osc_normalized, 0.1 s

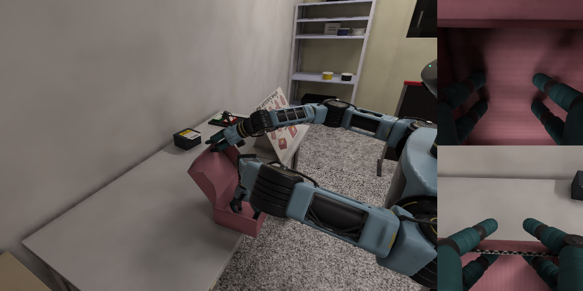R 709 -17 1049, 83 18 -52, 18 -98 -4, 26, tips 18 -21 131, 19 22 131, -19 21 131, -19 -21 131. L 519 57 837, 0 0 -100, 99 11 0, 50, tips 19 32 131, 19 -34 131, -19 -35 131, -19 33 131. Base. Camera 201 662 1501, 51 -72 -48, -83 -56 -5

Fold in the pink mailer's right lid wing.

[-0.001, 0.005, -0.070, -0.005, -0.049, 0.011, 0.52, 0.000, 0.000, 0.000, 0.000, 0.000, 0.000, 0.000, 0.000, 0.000, 0.000, 0.000, 0.000, 0.000, 0.000, 0.000, 0.000, 0.000, 0.000, 0.00, 0.000, 0.000, 0.000, 0.000, 0.000, 0.000, 0.000, 0.000, 0.000, 0.000, 0.000, 0.000, 0.000, 0.000, 0.000]
